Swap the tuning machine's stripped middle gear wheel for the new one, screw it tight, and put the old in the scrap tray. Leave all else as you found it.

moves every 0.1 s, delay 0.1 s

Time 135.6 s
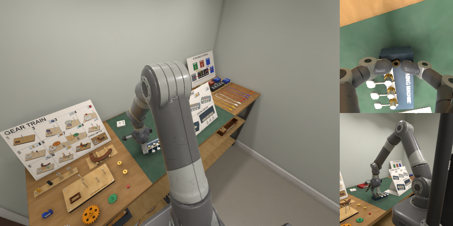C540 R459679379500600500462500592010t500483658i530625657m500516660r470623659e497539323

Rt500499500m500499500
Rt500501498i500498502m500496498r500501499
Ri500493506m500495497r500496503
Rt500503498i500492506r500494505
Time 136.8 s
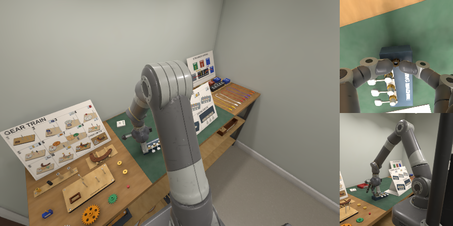C540 R458676380500600500462500593008t500482658i530603672m500514660r470610669e498537321

R493488527499515504500
R490495539500522505500
R488498545501525506500
R487498547501526506500i500499500r500498501
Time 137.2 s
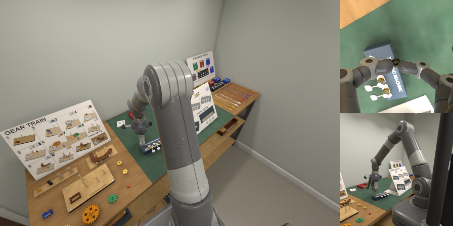C540 R455671393494600501488499599008t500482658i530601673m500514660r470609669e497541327

R487497547502527507500
R486498547503528507500
R486498547504528506500r500498501
R486498547505527505500
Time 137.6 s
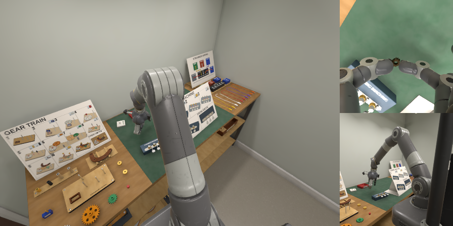C540 R448670415486599507531497595008t500483658i530600674m500514660r470607671e492549335

R486497547506527505500r500497501
R486497546507527505500e484517512
R486497547507527504500r500497502
R486498547507527503500r500497502
